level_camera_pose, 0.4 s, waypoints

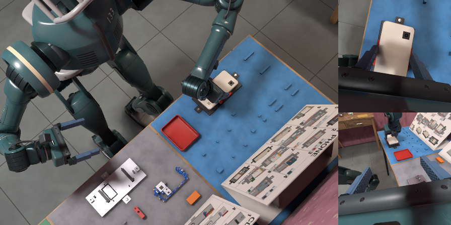R -308 1199 408, 85 32 41, 48 -18 -86, 110. L 99 1357 635, 41 83 38, 69 -1 -72, 73. Base. Camera 1400, -5 93 37, 100 5 0
R423800352585532541548482414110 L525839409541583538569499428073 B500500500

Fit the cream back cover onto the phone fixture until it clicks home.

L525840409541583538569499428064
